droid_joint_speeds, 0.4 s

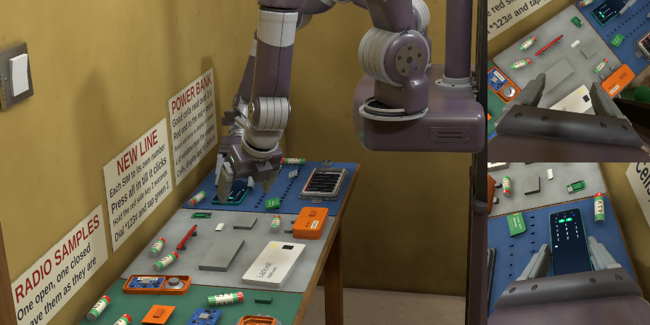R joints 12 56 50 52 61 52 28, 464 -117 20, 2 70 -72, 100 -3 0, 72. L joints 35 8 57 107 83 33 14, 349 242 148, 35 -41 -84, -77 -64 -1, 86. Torso joints 806. Base. Camera -23 1703 729, 23 -92 -33, -97 -23 -6

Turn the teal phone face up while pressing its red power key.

[0.00, 0.00, 0.00, 0.00, 0.00, 0.00, 0.00, 0.31, -0.02, -0.01, 0.00, 0.00, 0.02, 0.00, 0.00, 0.09, 0.000, 0.000, 0.000, 0.000]
